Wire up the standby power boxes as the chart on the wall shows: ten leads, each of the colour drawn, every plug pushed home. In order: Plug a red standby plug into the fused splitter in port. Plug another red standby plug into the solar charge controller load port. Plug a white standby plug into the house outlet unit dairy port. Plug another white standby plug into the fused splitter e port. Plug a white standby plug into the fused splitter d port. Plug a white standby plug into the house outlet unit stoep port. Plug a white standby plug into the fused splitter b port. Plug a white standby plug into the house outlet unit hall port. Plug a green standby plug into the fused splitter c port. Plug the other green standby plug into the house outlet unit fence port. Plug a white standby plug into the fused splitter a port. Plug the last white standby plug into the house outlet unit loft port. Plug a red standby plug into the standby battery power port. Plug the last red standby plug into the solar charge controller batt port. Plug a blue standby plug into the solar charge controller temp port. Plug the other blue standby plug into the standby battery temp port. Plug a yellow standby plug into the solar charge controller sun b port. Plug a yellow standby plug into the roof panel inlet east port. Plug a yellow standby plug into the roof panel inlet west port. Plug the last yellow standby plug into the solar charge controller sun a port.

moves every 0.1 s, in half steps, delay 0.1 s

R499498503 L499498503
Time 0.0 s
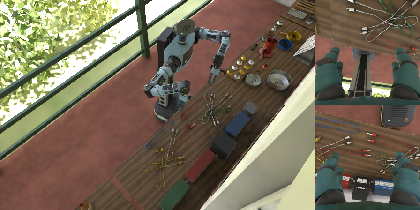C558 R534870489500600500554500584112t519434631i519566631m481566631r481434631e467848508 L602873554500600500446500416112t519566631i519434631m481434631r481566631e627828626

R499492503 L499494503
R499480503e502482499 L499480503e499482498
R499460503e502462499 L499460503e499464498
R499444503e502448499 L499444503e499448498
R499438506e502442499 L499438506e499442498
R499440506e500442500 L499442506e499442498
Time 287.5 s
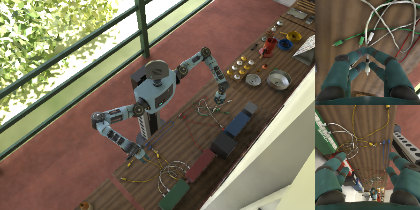C558 R456860381521596516442499581088t519448631i519552631m481552631r481448631e387812422 L614915520498600496416501554000t519505632i519492632m481490630r481511631e578833583

L428378433503620498500
L429380434499618491500
L432380435494618484500
L443380440490614478500
L454378446488610472500
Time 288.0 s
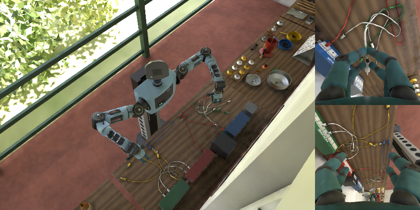C558 R456860381521596516442499581088t519448631i519552631m481552631r481448631e387812422 L600890506501600497482503598000t519505632i519492632m481490630r481511631e580832581

L472376451489604466500
L488374457489598462500
L500372461487584456500
L507372464483568453500
L509372467479548454500
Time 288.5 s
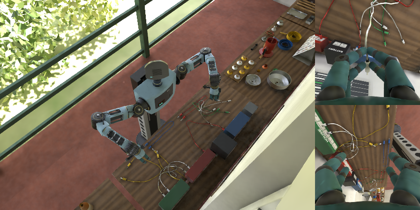C558 R456860381521596516442499581088t519448631i519552631m481552631r481448631e387812422 L596865495518597482552506585000t519505632i519492632m481490630r481511631e582830579

L510370469475530456500
L507370471470516460500
L504368473467506462500e503484491
L498368479465502463500e503480493
L493368486467500465500
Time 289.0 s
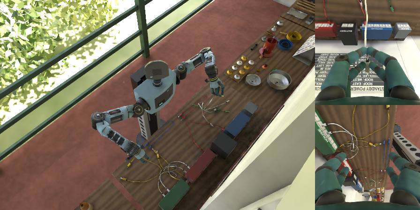C558 R456860381521596516442499581088t519448631i519552631m481552631r481448631e387812422 L598839488540583461570500571000t519505632i519492632m481490630r481511631e583827577

L484368491468500466500
L482366495466500467500
L480366499466500467500
L478368500466502467500
L475368505469502468500
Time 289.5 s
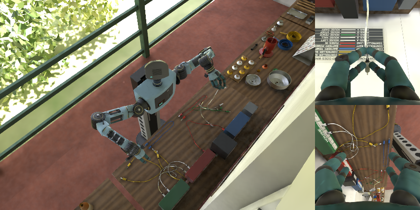C558 R456860381521596516442499581088t519448631i519552631m481552631r481448631e387812422 L596812486557561445570499572000t519505632i519492632m481490630r481511631e585823574

L472368509470500470500e509468477
L468370514470500470500e508466476
L465372519469500468500e504466478
L463372525468500466500e502470484
L463374527464500464500
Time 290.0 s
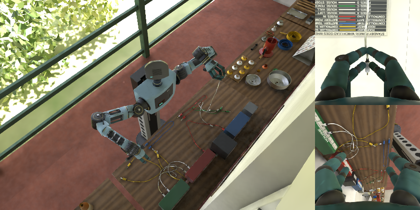C558 R456860381521596516442499581088t519448631i519552631m481552631r481448631e387812422 L591785487567535435570499572000t519505632i519492632m481490630r481511631e587817569

L463374527463500462500
L463376527462500461500
L466386525465500463500
L468400521469500468500
L475422517476500475500
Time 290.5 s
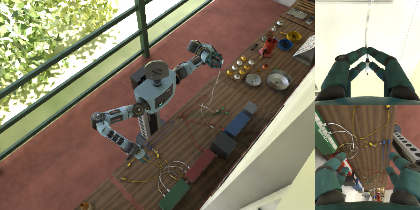C558 R456860381521596516442499581088t519448631i519552631m481552631r481448631e387812422 L585762491572504431570499572000t519505632i519492632m481490630r481511631e587811566

L482442512483502482500
L489466509
L494482506
hold
hold
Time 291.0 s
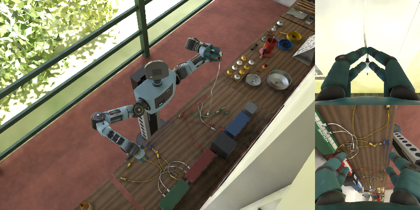C558 R456860381521596516442499581088t519448631i519552631m481552631r481448631e387812422 L581748494571485431570499572000t519505632i519493632m481490630r481511631e587809564

hold
hold
hold
hold
L499500506
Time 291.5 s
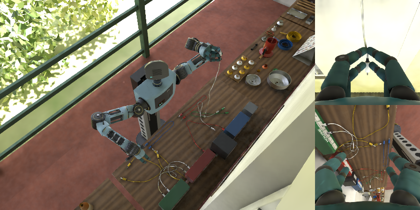C558 R456860381521596516442499581088t519448631i519552631m481552631r481448631e387812422 L581748494570485431570499571000t519505632i519493632m481490630r481511631e587809564

hold
hold
hold
hold
hold
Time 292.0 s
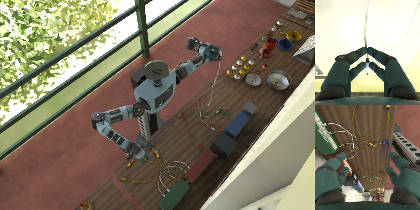C558 R456860381521596516442499581088t519448631i519552631m481552631r481448631e387812422 L581748494571485431570499571000t519505632i519493632m481490630r481511631e587809564

hold
hold
hold
hold
hold
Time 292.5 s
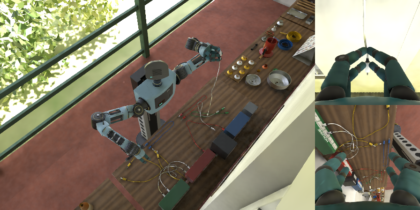C558 R456860381521596516442499581088t519448631i519552631m481552631r481448631e387812422 L581748494571485431570499571000t519505632i519492632m481490630r481511631e587809564

hold
hold
hold
hold
hold
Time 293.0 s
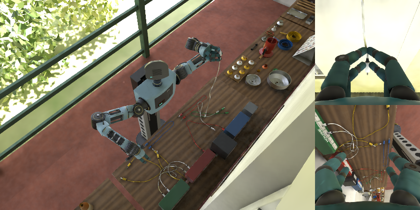C558 R456860381521596516442499581088t519448631i519552631m481552631r481448631e387812422 L581748494570485431570499571000t519505632i519492632m481490630r481511631e587809564

hold
hold
hold
hold
hold
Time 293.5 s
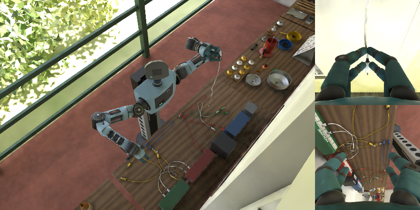C558 R456860381521596516442499581088t519448631i519552631m481552631r481448631e387812422 L581748494570485431570499571000t519505632i519492632m481490630r481511631e587809564

hold
hold
hold
hold
hold
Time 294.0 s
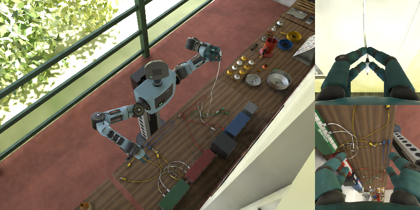C558 R456860381521596516442499581088t519448631i519552631m481552631r481448631e387812422 L581748494571485431570499571000t519505632i519492632m481490630r481511631e587809564

hold
hold
B499495500
B496484500
L494498499 B493472500
